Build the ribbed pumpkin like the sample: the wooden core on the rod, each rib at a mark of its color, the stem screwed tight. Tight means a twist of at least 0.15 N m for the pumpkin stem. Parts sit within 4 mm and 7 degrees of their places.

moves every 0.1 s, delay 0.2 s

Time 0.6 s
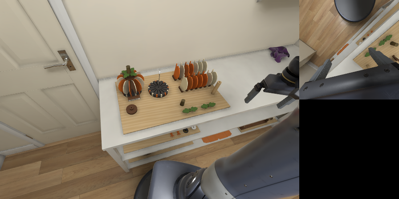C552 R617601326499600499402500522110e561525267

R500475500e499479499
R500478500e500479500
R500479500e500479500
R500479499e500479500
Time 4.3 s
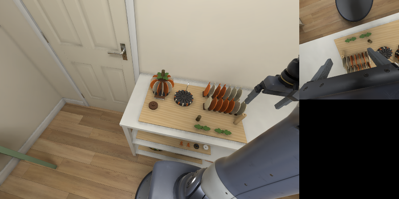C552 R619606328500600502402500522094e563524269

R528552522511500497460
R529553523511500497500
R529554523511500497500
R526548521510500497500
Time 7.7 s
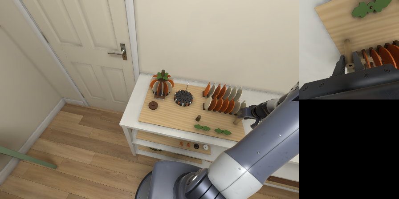C552 R643667349507594534403500522023e597548294

R499499500500500500500
R500493500
R500485500
R499477500
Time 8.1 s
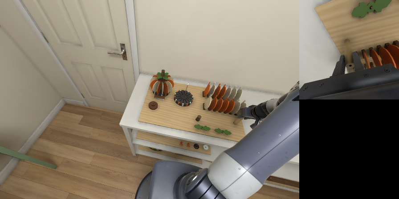C552 R643666349508594534403500522023e596547293

R497471501
R493461504
R486453508
R475450516
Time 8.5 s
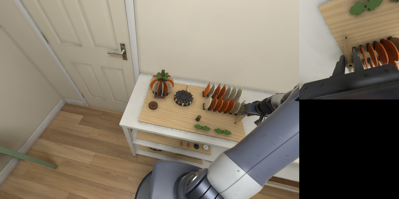C552 R642654349508594534403500522023e590541289

R465454523
R456466529
R451476533
R449484534
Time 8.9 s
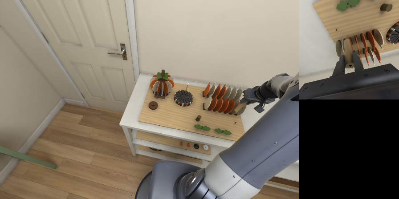C552 R628635359508594533403501523023e577533286

R447486535501499501500
R447487535
R447487535
R447488535
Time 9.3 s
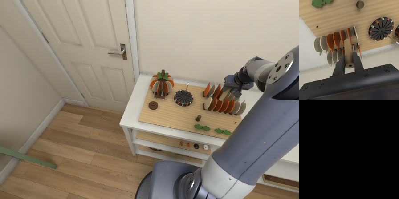C552 R603628376508594533402500522023e567531289

R448488535
R454489530
R460490526
R467492521
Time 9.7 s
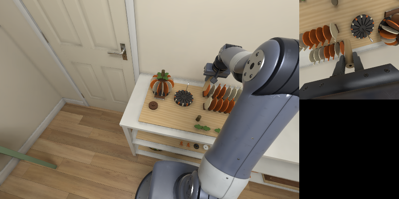C552 R584624388508594533403501522023e559533295

R474494516
R483495511
R490497506
R496498502
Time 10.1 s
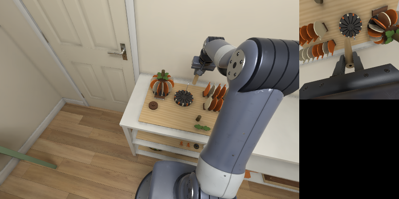C552 R572621396508594533403501522023e555535299

hold
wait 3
R501499499
R502499498
hold
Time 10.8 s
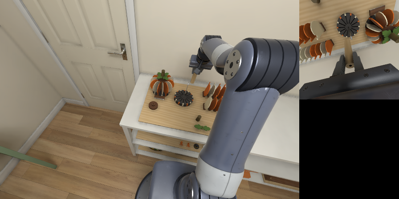C552 R571621397508594534402500522023e555535299

hold
hold
R497499501
R493500502
R490501503
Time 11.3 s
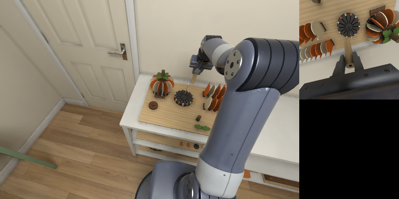C552 R571621397508594534402500522023e555535299

R490502504
R493504503
R497504501
R499502499
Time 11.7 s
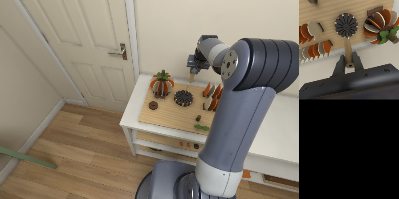C552 R567622398508594534402500522023e553536301

hold
hold
hold
R501500499
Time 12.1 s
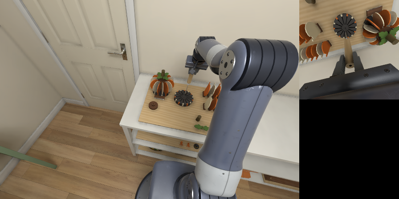C552 R566623399508594534402500522023e553536301

R501502498
R501503498501500501500
R501504499
R501503499
R500504499
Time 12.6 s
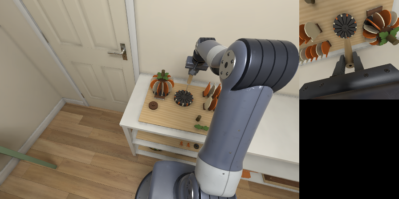C552 R567625399507594534402499522023e553536301

R500503499
R500502499
R500501499
hold
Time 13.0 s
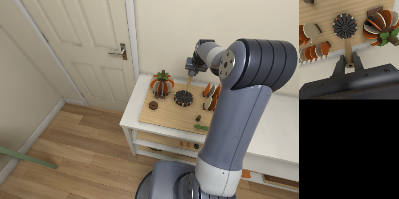C552 R567626399507594534402499522023e553536302

hold
R501499499
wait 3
R500505499
R500511498
R500522499
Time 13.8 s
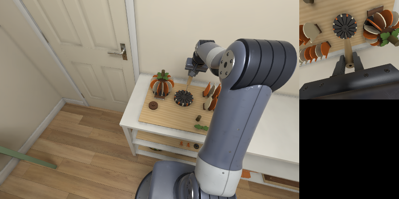C552 R567627399507594534402499522023e554537303

R500530499
R501535499
R501535498
R501535498
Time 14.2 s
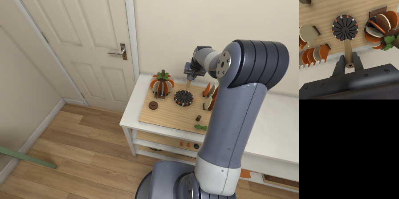C552 R567637399507594534402499522023e554540307

R500535498
R501529498
R501523498
R501517498
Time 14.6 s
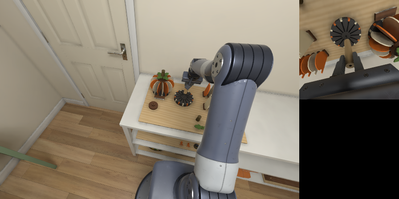C552 R567652399507594535402499522023e555545313

R501512498
R501508498
R501505498
R501503498
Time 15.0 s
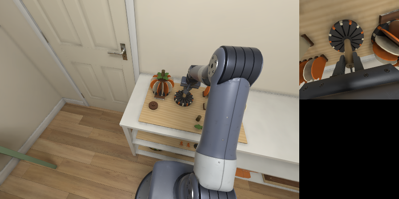C552 R567660399507594535402499522023e555548316

hold
hold
R501500498499500500515
R501499498
hold
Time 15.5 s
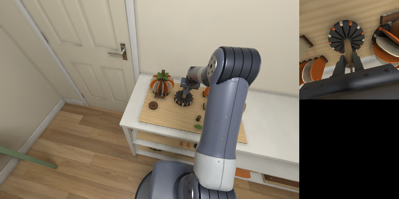C552 R567660399507594535402499522023e555548317

R500497499
R500492499
R500484499
R500471499
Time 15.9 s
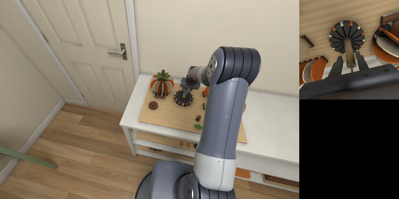C552 R567660398507594534402499522038e555548316

R501460499501501500482
R502457498500503500500
R504463496499507500500
R509475494498516501500
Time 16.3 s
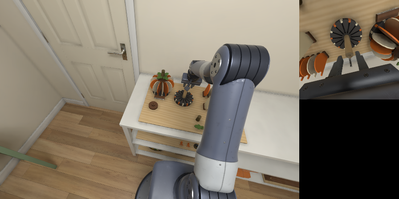C552 R567647398508594534403499523029e554542310

R514490491498524501500
R518501489497533502500
R520506486496539503500
R522508485497541504500
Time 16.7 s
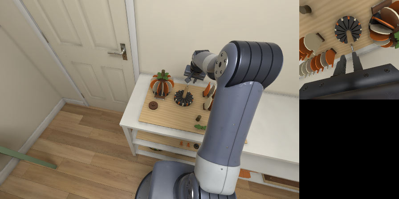C552 R572639395517595526417499555020e554540308

R522508484497542504500
R520507484498542504500
R520507485498542504500
R520507485499542505500
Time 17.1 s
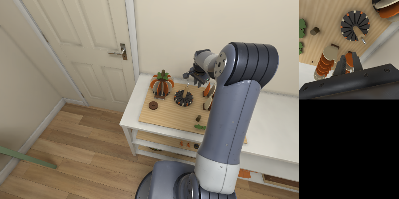C552 R581642389523597509464500593020e557543311

R519508485500542505500
R519507485501542505500
R518507486502542505500
R518507487503541504500
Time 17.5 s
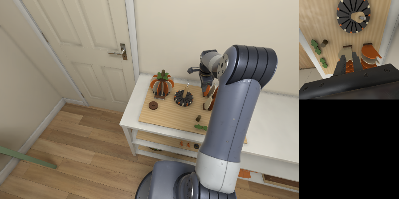C552 R588645384518598497519500598020e562547314

R518507487503541504500
R518507487503542504500
R519507487504542503500
R518507488504540502500
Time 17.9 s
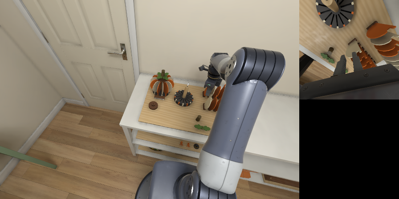C552 R596649378508599492573499569020e569548314

R517506489504539502500
R516505491504535501500
R515505492504530500500
R511504493503524500500
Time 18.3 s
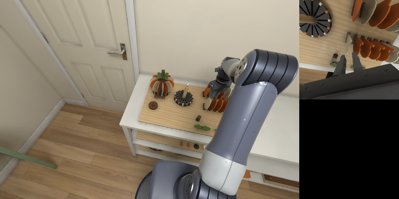C552 R604652374501600495599500515020e574548311

R508502494502518500500
R506501495502513500500
R503501497501507500500
R501500499500503500500
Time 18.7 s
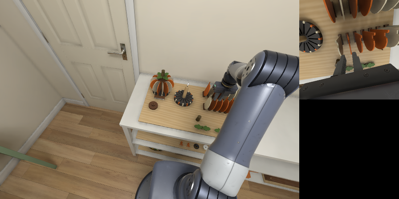C552 R608654371500600499598500482020e577548310

hold
R500499499
hold
hold
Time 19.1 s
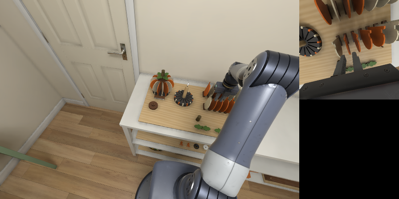C552 R609654371500600499598500478020e577548310

hold
hold
R499499499
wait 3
R500506500501500500500
R500513500
R499519501
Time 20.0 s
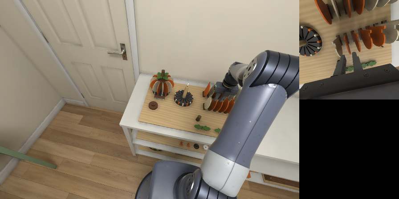C552 R609654371500600499598500478020e577548310

R498521501
R498518501
R498510500501500500480
R499504499
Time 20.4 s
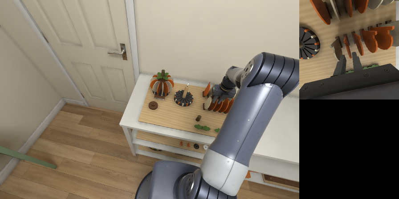C552 R608662372500600500598500478020e578552313

R499502499
hold
hold
R500500499
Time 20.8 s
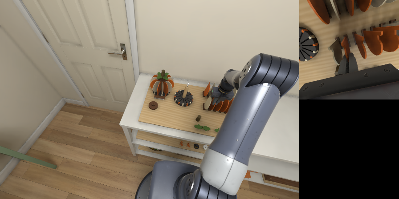C552 R608664372500600501598500478003e578552314

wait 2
R500499499
R500493499
R500485499
R500477499
R500472499
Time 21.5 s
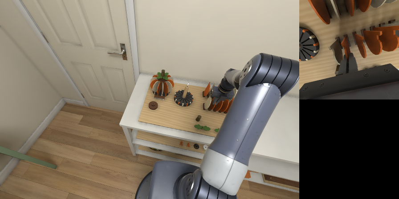C552 R608662372500600501598500478003e578551312

R499467497
R499462495
R499453493
R498444493
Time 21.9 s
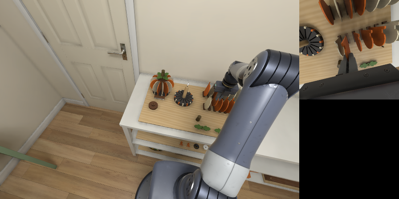C552 R608648371500600501598500478003e575545307

R496443494499497500500
R494450497499491500500
R492467504500483500500
R489482511500475500500
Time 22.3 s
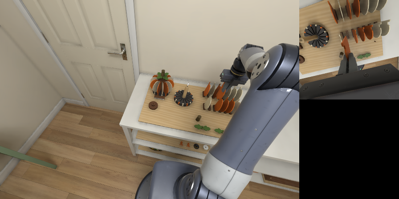C552 R606623370500600500599500487003e571537299

R486499518500467500500
R484510522500461500500
R483516524500459500500
R482517524500457500500
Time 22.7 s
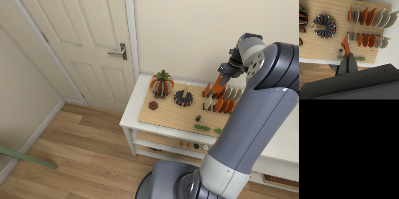C552 R601623376500600500595500530003e569539302

R483517524500457500500
R484516524501458500500
R484515525501458500500
R484513526501457499500
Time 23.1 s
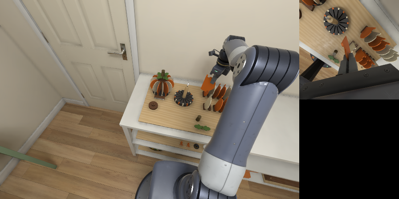C552 R593631387499600500559501581003e568546311

R485510527500457499500
R487508527500458500500
R488507528500457500500
R488506528501457500500
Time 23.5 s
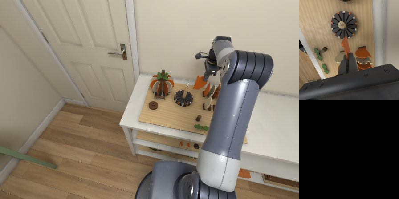C552 R587636399500600499499501600003e566555321

R486507526501457500500
R485509523500458500500
R482512519500459500500
R480514515500461500500
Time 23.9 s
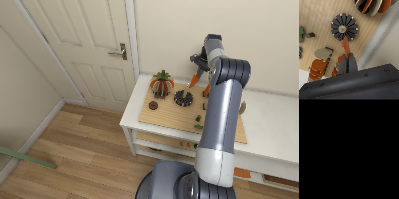C552 R581639411500600500440500580003e564567330

R480514509501465500500
R483513506501471500500
R487513503500478500500
R490514501500485500500
